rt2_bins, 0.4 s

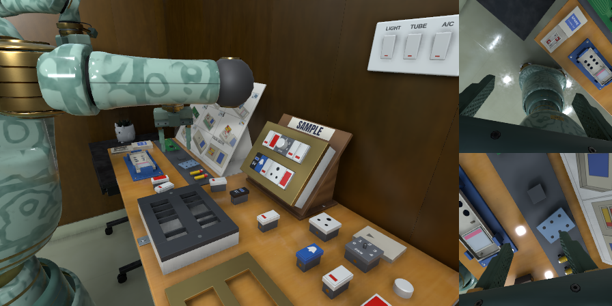R 457 -183 75, 1 1 -100, 70 -71 0, 66. L 400 153 278, 0 0 -100, 0 -100 0, 110. Base. Camera -83 -686 350, 80 46 -38, 50 -87 0

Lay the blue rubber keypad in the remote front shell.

0 140 114 123 128 128 186 102 128 128 128 128 128 128 0 128 128 128
